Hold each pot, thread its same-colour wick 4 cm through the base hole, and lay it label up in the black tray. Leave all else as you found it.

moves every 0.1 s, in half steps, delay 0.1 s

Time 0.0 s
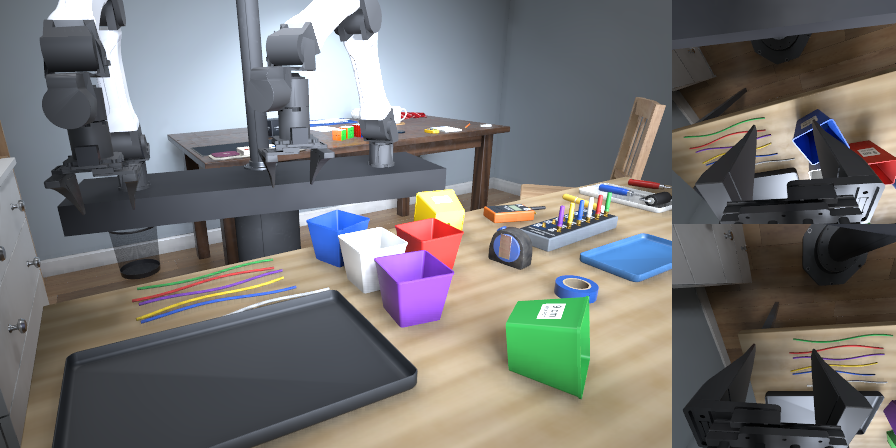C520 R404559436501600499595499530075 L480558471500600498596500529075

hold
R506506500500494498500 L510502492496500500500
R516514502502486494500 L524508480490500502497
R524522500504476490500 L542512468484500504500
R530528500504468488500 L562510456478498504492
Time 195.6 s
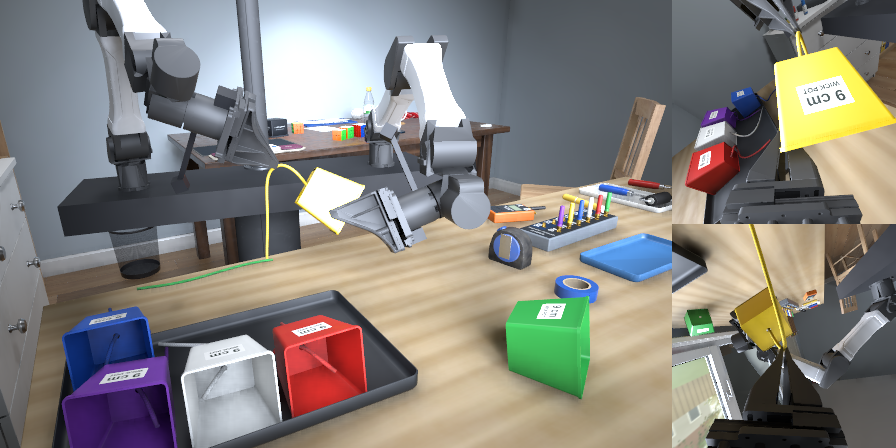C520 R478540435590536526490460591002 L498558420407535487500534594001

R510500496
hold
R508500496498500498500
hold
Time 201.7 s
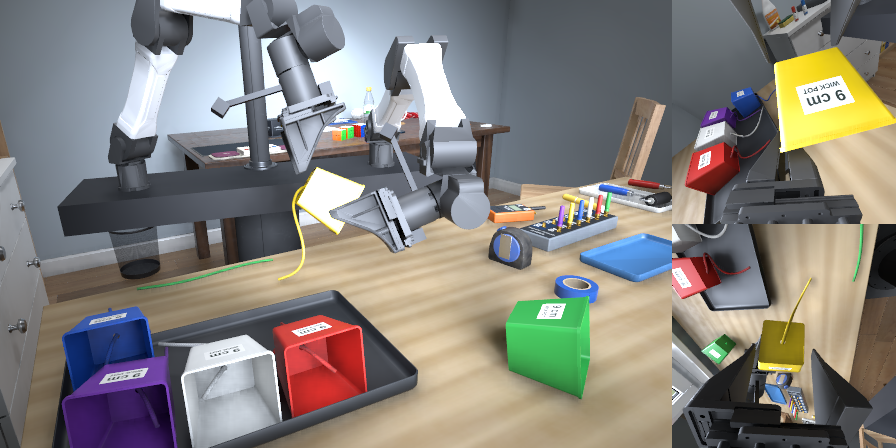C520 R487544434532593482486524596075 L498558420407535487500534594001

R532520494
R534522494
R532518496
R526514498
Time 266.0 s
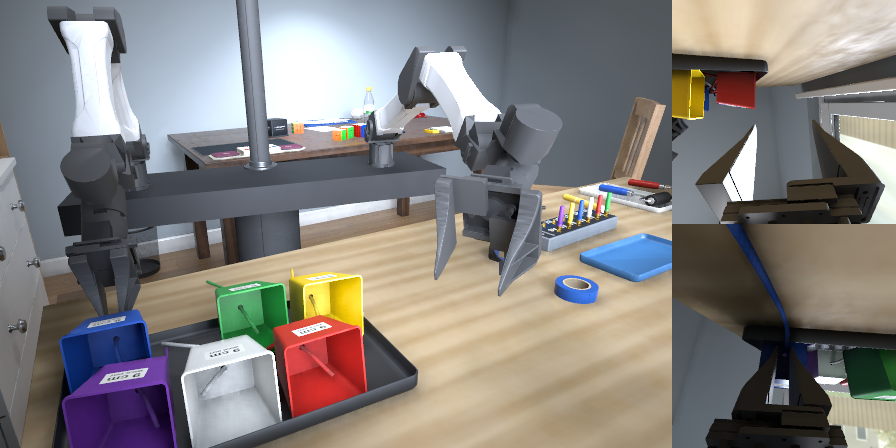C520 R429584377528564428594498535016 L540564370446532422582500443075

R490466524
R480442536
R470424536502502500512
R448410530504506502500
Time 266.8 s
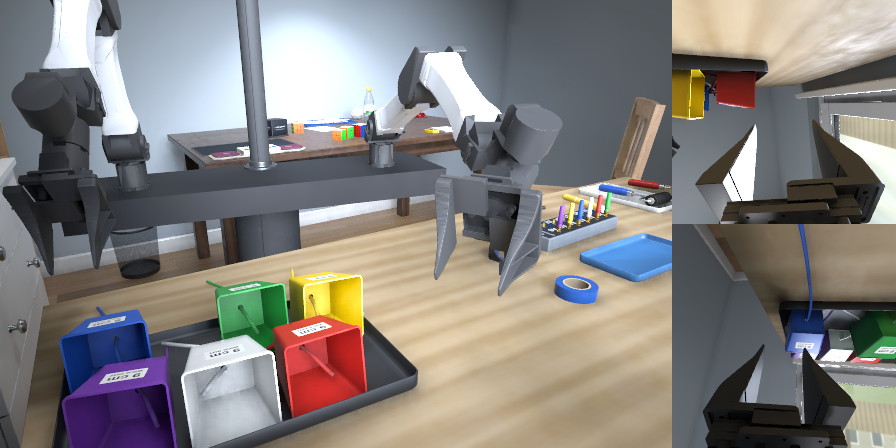C520 R413562386522569431596498528062 L540564370446532422582500443075

R468442512500502500500
R482458504498502500500
hold
hold
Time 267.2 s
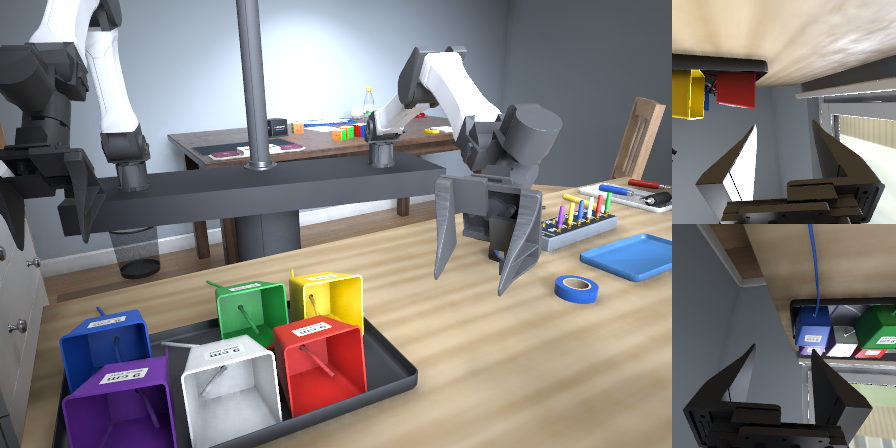C520 R408555389520571433597497525075 L540565370446532422582500443075

hold
hold
hold
hold
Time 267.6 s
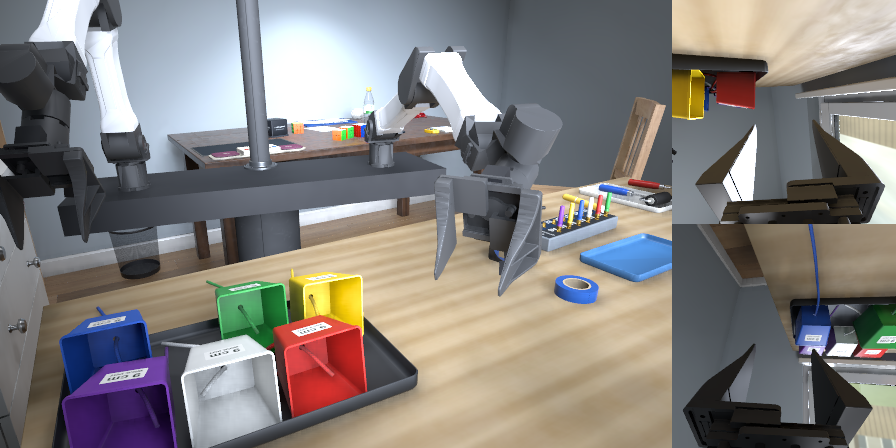C520 R408555389520571433597497525075 L540565370446532422582500443075

hold
hold
hold
hold
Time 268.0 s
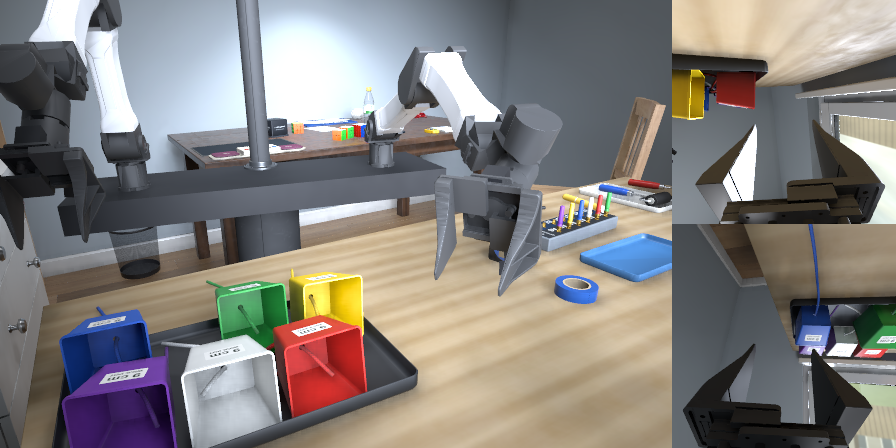C520 R408555389520571433597497525075 L540565370446532422582500443075

done
